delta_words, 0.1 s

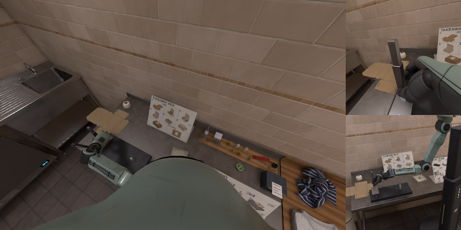R -552 796 383, -59 75 29, 44 0 90, 16, tips 20 39 148, 30 74 150, 7 73 149, -13 51 67. Base. Head 6 53. Camera 963, 0 80 60, 100 0 0

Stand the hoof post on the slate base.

R left 1 down 5 near 2 tipaway 0 close 15t505533487i499484494m499483492r500499500 B500500500
